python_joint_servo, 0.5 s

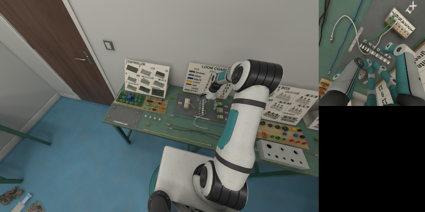R joints 3 46 92 0 42 17, 642 -25 983, 0 0 -100, 94 -34 0, 2, tips 0 -8 146, 46 -15 147, 7 6 147, -6 7 147, -83 -27 147. Torso joints 827. Base. Camera 12 205 1760, 53 14 -83, 25 -97 0
arm.servo_j([0.047, 0.806, 1.602, 0.006, 0.733, 0.294])
arm.gripper.move(0.002)
arm.move_thumb(0.000, -0.008, 0.146)
arm.move_index(0.046, -0.015, 0.147)
arm.move_middle(0.007, 0.006, 0.147)
arm.move_ring(-0.006, 0.007, 0.147)
arm.move_little(-0.083, -0.027, 0.147)
torso.move(0.827)
base.move(0.000, 0.000, 0.000)

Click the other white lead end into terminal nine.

arm.servo_j([0.061, 0.715, 1.799, 0.006, 0.620, 0.599])
arm.gripper.move(0.030)
arm.move_thumb(0.000, -0.034, 0.135)
arm.move_index(0.112, -0.036, 0.130)
arm.move_middle(0.010, 0.014, 0.133)
arm.move_ring(-0.010, 0.014, 0.133)
arm.move_little(-0.112, -0.036, 0.130)
